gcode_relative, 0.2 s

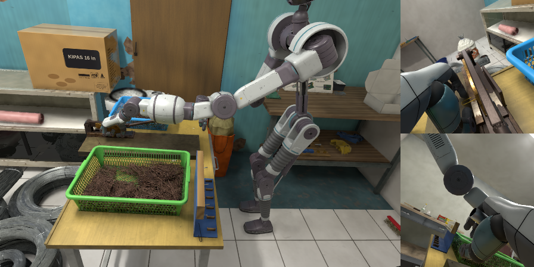R 499 120 128, 3 85 -53, 14 52 84, 31, tips 21 35 154, 30 92 156, 6 81 154. L 987 139 44, 5 -13 -99, -100 -3 -5, 13, tips 24 -35 133, 26 -81 135, 8 -54 93. Base. Camera 634 1310 816, -8 -85 -53, -100 5 8

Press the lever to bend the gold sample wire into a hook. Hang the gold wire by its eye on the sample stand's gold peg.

T1 G91 G1 X-0.7 Y0.4 Z-4.1 A-0.1 B-0.5 C0.1 S13.3
T1 M100 (index) 0.4 -5.9 -1.0
